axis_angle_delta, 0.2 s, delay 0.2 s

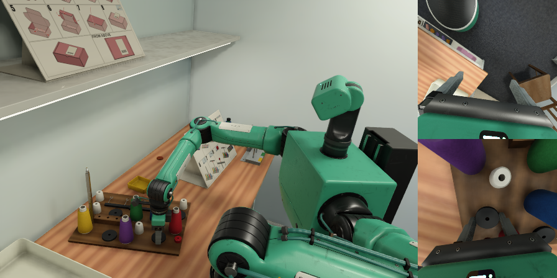R 585 -113 26, 0 1 -100, 0 -100 -1, 55. L 433 489 385, 0 0 -100, 0 100 0, 110. Base. Camera 515 779 881, -9 -90 -43, -99 6 8

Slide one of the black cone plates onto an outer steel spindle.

right position: 0.0 0.0 0.7; gripper: 4.5
left position: 0.0 0.0 0.0; rotation: 0.98 0.20 0.04 0.1
base: 0.0 0.0 0.0
